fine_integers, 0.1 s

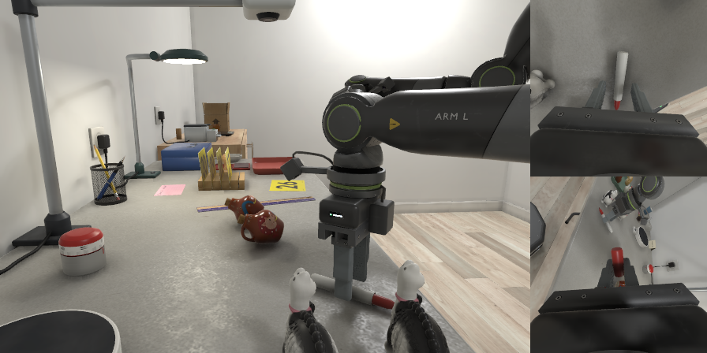R 473 26 188, -29 85 -45, 32 53 79, 16. L 305 289 26, -1 0 -100, 13 -99 0, 45. Camera 115 663 259, 66 -72 -22, -74 -67 -1
47317,2557,18818,-1938,-23607,-13374,1623,30475,28926,2647,31334,1967,-147,4485

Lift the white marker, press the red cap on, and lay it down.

47298,2566,18825,-1933,-23602,-13382,0,30498,28849,1474,31362,1867,-18,4485
